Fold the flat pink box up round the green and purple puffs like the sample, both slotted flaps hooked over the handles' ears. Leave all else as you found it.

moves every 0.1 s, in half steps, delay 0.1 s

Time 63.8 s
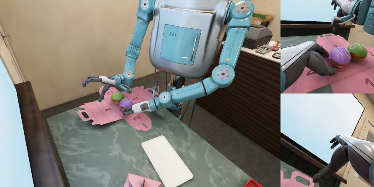C536 R444619415431548446457413477096t515468611i521626610m504619613e492604518 L492655424450570550578512561052t520485624i521420626m506415625e597590412

Rm500506497
R496502501501500498500t501505505i500495504m500497504 Lt496500500i500499500m498502501
R492506506502496492500t501512510i500489509m500490509 Lt496502500i500497500m498501501
R488510513502494486500i500488510m500488510 Lt496504500
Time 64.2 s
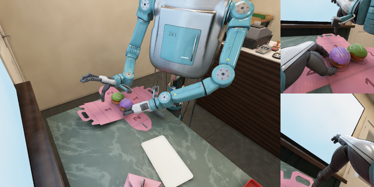C536 R443619415432549446456413476096t515466609i521627609m504627611e491604519 L492655424450570550578512561052t520485624i521420626m506415625e597590412

R484514518502490478500t500510507i500489509m500488509 Li500497500m498500501
R481518522501488473500i500488508m500488508 Lt496505500i500497500
R478520525502486469500t500504502i500493504m500494503
R478522527501484467500t500503502i500492504m500494503 Lt496506500
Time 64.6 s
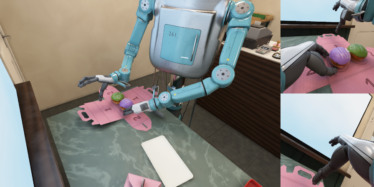C536 R441623419445560442444422472096t515478618i521613621m504612623e487602527 L491655424450570550578512561055t520485624i521416626m506415625e597590412

R477522529502482465500t500505502
R477522529502482465500t500506503i500498501m500499500 Li500499500
R475522528502484465500t500502500i500495502m500497501
R478522527503484466500t500498499i501500500m500499500
